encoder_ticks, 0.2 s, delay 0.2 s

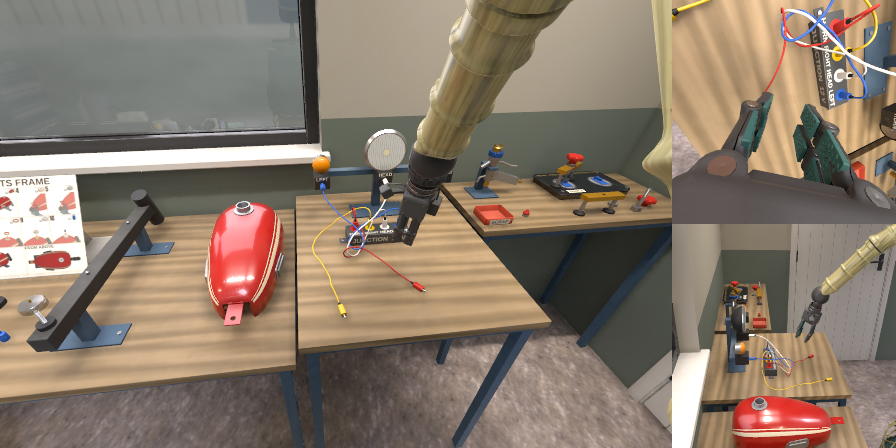R joints 153 -9 0 112 20 -24 102, 744 -161 156, 29 3 -96, 87 -41 25, 39. Torso joints 527. Camera 138 1 593, 82 2 -57, 2 -100 0
3790,1950,2045,3328,2280,1771,3203,39,527

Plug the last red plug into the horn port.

3714,1906,1976,3317,2355,1656,3373,44,526
